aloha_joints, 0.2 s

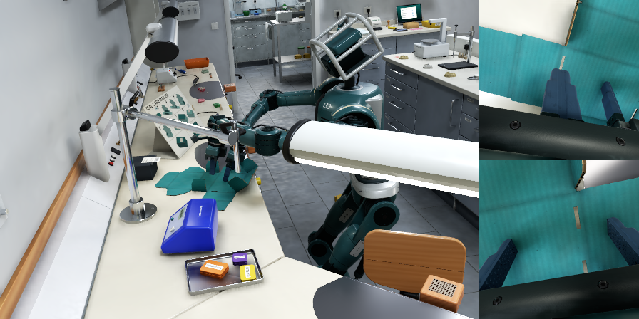R joints 86 22 -98 92 64 -78 84, 533 -63 893, 36 -6 -93, -16 -99 0, 110. L joints 94 21 -93 75 84 -81 46, 580 87 971, 21 -2 -98, -15 -99 -1, 0. Torso joints 384. Base. Camera 299 1735 1715, 9 -92 -39, -99 -7 -8
[1.633, 0.371, -1.623, 1.318, 1.472, -1.418, 0.802, 0.00, 1.495, 0.375, -1.702, 1.603, 1.123, -1.366, 1.469, 1.00, 0.384, 0.000, 0.000, 0.000]

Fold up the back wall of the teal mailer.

[1.604, 0.284, -1.626, 1.128, 1.406, -1.320, 0.716, 0.00, 1.474, 0.381, -1.711, 1.594, 1.120, -1.334, 1.449, 1.00, 0.383, 0.000, 0.000, 0.000]
